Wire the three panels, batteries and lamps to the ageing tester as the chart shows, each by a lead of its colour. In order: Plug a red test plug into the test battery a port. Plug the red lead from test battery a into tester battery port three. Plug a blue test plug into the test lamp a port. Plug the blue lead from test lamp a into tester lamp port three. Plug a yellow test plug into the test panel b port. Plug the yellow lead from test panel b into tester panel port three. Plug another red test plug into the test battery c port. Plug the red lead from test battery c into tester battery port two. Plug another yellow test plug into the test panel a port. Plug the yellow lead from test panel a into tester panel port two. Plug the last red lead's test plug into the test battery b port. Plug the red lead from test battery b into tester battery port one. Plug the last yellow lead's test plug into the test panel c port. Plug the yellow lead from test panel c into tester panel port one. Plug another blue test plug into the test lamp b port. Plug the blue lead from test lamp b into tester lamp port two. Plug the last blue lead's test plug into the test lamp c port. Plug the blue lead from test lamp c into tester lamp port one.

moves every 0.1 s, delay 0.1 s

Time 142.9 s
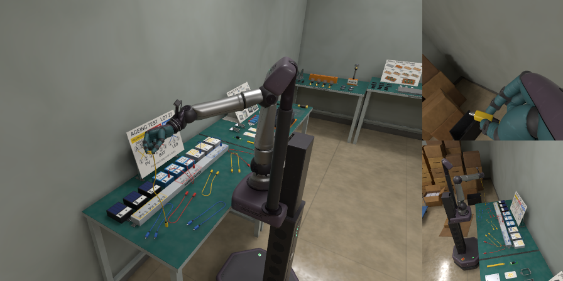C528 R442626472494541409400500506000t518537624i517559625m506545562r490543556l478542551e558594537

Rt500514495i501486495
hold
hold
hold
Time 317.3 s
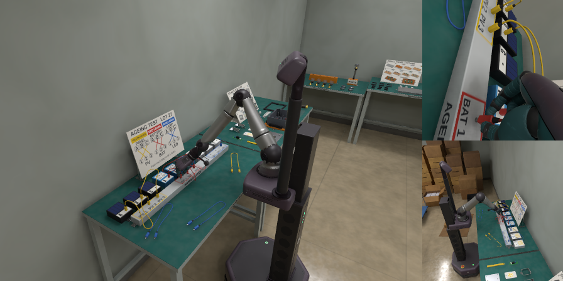C528 R452739593475593528421498439001t515535624i517557624m507545563r490543556l478542551e540624615

Rt503524490i504478490r500500501l501500501
Rt504529487i505474487
R500501500t503529487i505472486
R501502500r500501499
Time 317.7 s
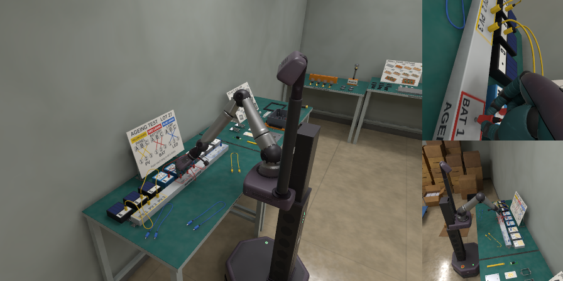C528 R451739594475593528421498439000t515536624i516557624m507545563r490543557l478542551e540624615

R501504501l500500499
R502506501t504529486
R502508501
R503509501
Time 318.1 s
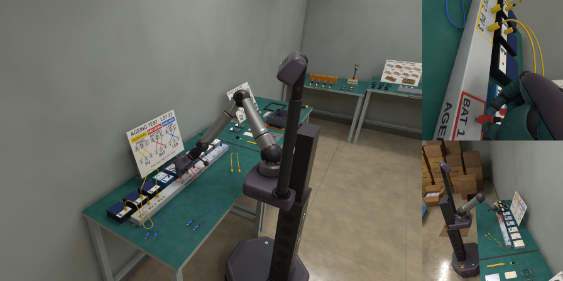C528 R451739594475593528421498439000t514536623i517557625m507545563r490543556l478542551e540624615

R503510502
R503510502
R503510502
R503508503
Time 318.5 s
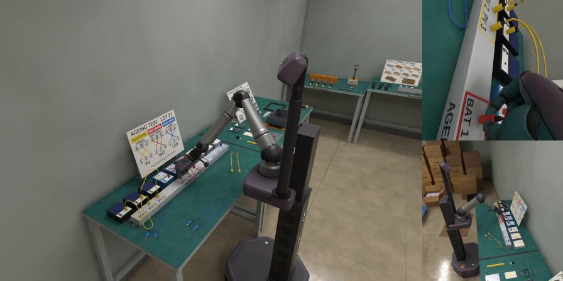C528 R452741593475593528421497439000t513537623i517557625m507545563r490543556l478542551e539626616

hold
hold
hold
R501502501
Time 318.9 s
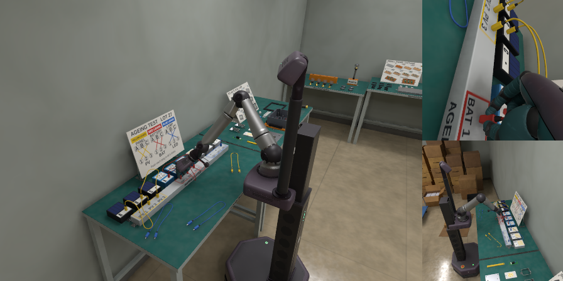C528 R452741593475593528421497439000t513538623i517557625m507545563r490543556l478542551e539626617

R501498499
R501496499
Rt506528488
Rt504520492i503479490m500500502r500499502l500499501
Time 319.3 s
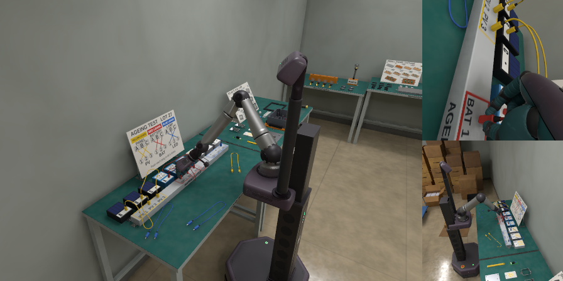C528 R452741593475593528421498439000t513537623i517557625m507545563r490543556l478542551e539626616

R501498500t503504499i500495498m500500504r500498505l501498505
Rt502492501i498507501m499499509r500496507l501498508
Rt502491501i498509501r500498508
Rt501491500i498509500
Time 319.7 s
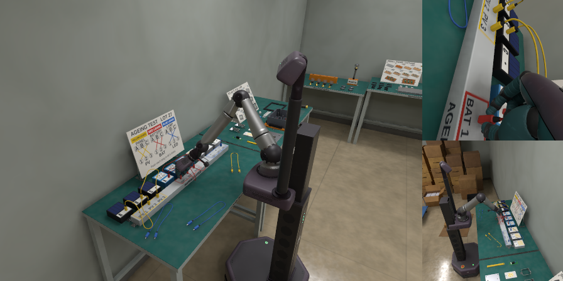C528 R452741593475593528421498439004t515533624i516560625m506544569r490540562l479539557e539625615

R501499499t500496500i499504500m500500502r500501504l500500502
R503496496m500500502
R506492492m500500503
R510484486t500501500i500499500m500500502
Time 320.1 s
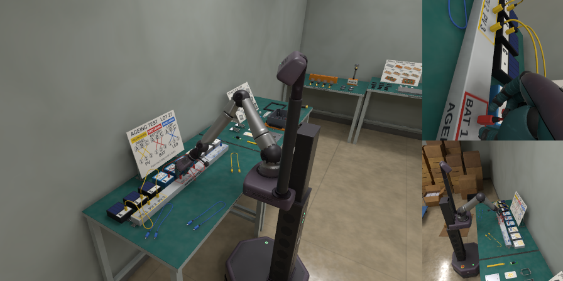C528 R452740593476593528421498439013t515527624i515567625m506543573r490540566l479539559e539625615

R513476483
R513463483
R512454487499500500500
R512452496497502499500
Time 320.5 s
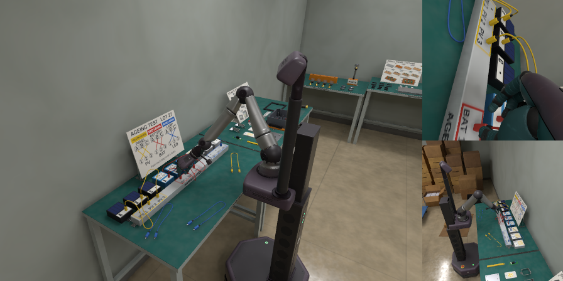C528 R456731588475593528421498439012t515528624i515566626m506543575r490541567l479539560e543618610

R515457505494504496500
R524470518490508493500
R534483528486511491500
R546493538483513490500e541498510
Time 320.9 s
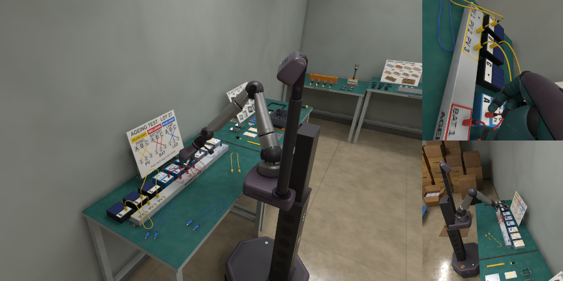C528 R460719589480595525419498442012t515528624i515566626m506543575r490541567l479539560e555609604

R555497543481514490500
R560499546480514491500
R562499546480514491500
R563500546480514492500
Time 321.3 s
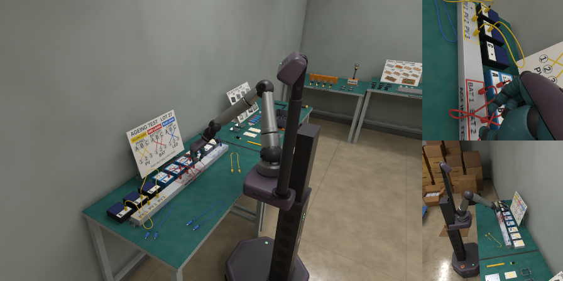C528 R479718604495600505409498458012t515528624i515566626m506543575r490541567l479539560e569609609

R565500545479515493500
R566501544479515494500
R566501544479515494500
R567502543479514495500
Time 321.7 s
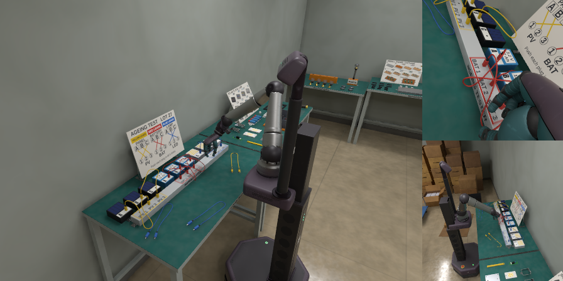C528 R499718620503598482403498474012t515528624i515566626m506543575r490541567l479539560e584612612

R567503542479514496500
R568511540478514497500
R565521538478514498500
R557536532479513499500
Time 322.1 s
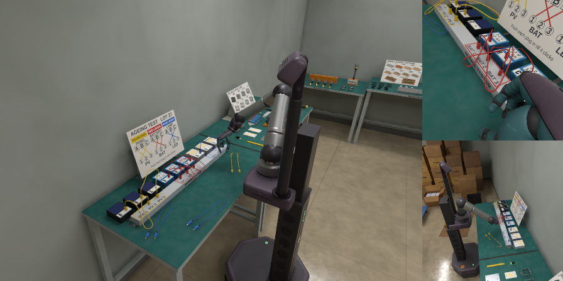C528 R520720634503591458400499490012t515528624i515566626m506543575r490541567l479539560e595617616

R546547525482512500500
R530553515487508500500
R517552508493505500500
R507541502
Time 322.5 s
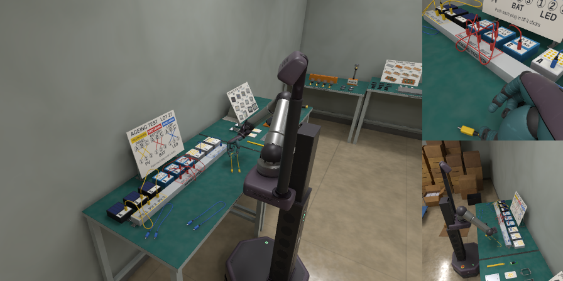C528 R534734642498581441400499503012t515528624i515566626m506543575r490541567l479539560e603631626

R502529500
R500516499
hold
hold
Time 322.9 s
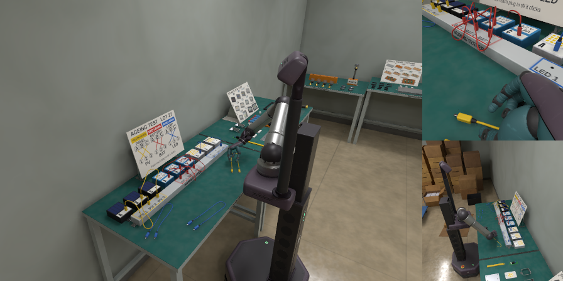C528 R535744643497580440400499504012t515528624i515566626m506543575r490541567l479539560e604639632

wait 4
R500499498
hold
hold
hold
R497505490
R494512482
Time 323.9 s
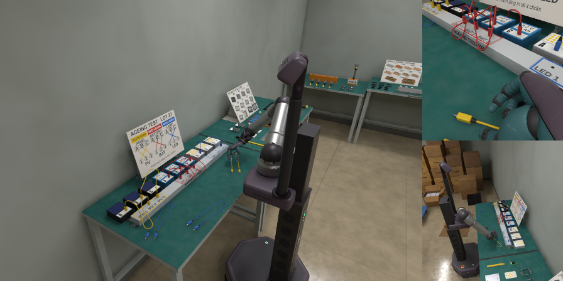C528 R535744642497580440400500504012t515528624i515566626m506543575r490541567l479539560e604639632

R492517475499499499500
R492518474
R494518477
R497517482
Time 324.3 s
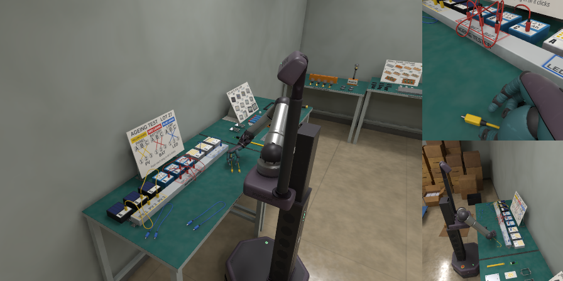C528 R533748637498580440400500504012t515528624i515566626m506543575r490541567l479539560e603641633

R499514489
R500511494t500504500i500495500
R500507497
R500505498t500504500i501495500
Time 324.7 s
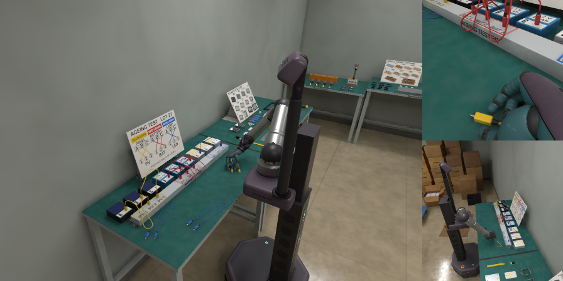C528 R532753632498579439400501503012t515528624i515566626m506543575r490541567l479539560e604644634

Rt500504500i501493500
Rt499504500
Rt499504500i500493499
Rt499504500i500491499
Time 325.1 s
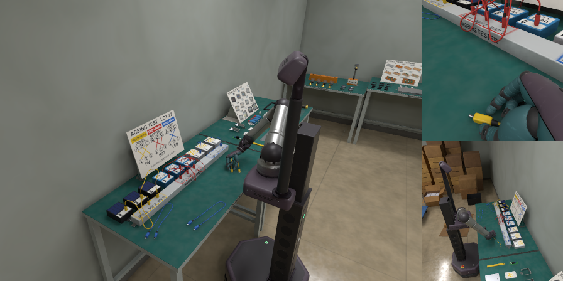C528 R532753632498579439400500504004t516533624i516561627m506543575r490541567l479539560e604644635

Rt499505500
Rt499503500i501491499
R503502497t499506498i501490497m500500499r500500499
R502498497t500511496i502484494m500500497r500500497l500500498
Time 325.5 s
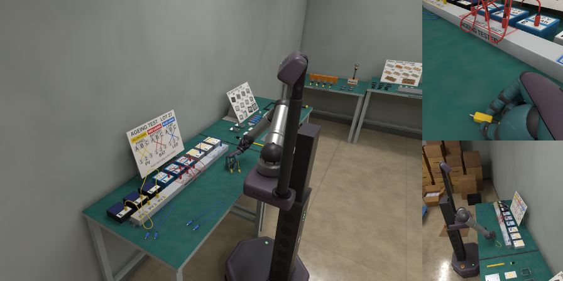C528 R532753632497579439400500504001t516535625i516559627m506543575r490541567l479539560e604644635

R502491497t500516494i503479491l501500497
R501484498t501516494i503481492m500500497r500500497
R500477499t501513496i502488496m500500497r500500497l501501497
R500475500t501507498i501492498m500500497r500500497
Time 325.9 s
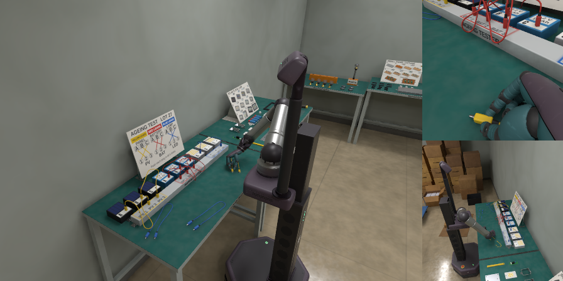C528 R532751631498580439400500503000t515535625i516556626m506544572r490541564l479539557e604642633

R500481500t501508497i501492497m500500497r500500497l500500498
Rm500500497r500500497l500500498
Rm500500497l500500498
hold
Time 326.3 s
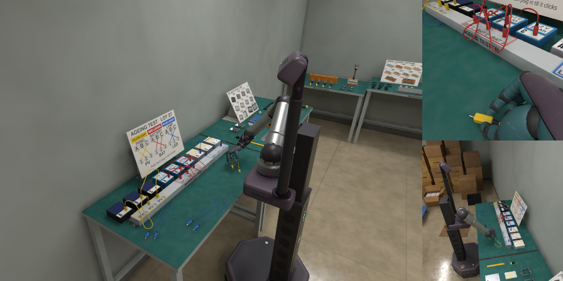C528 R532745631498580440400501503001t515535624i516557626m506544568r490541560l479540554e604637631

Rm500500497r500501498l500501499
hold
R500495498
R498487498501500501500
R492473495503500502500
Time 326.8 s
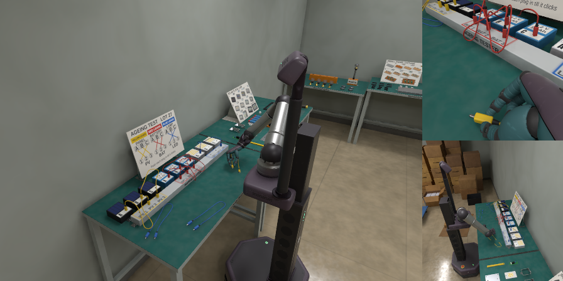C528 R532745631498580439400501503001t515535624i516557626m506544564r490541558l479541553e604637630

R481457490505501503500
R467446482508501504500
R452444475511501505500
R441453470513501506500
